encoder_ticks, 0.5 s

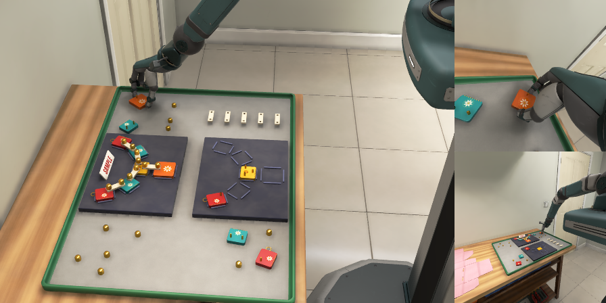R joints 19 88 56 -5 29, 745 -202 23, 21 24 -95, 75 -66 0, 27, tips 15 18 125, 15 75 125, 6 44 68. Torso joints 875. Base. Camera 392 1045 945, 8 -75 -66, -100 -10 -1
2262,3053,2681,1996,2376,27,15,18,125,15,75,125,6,44,68,875,0,0,2048

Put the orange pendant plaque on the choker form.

2240,2891,2972,1861,2342,11,17,27,124,16,65,124,6,45,64,875,0,0,2048
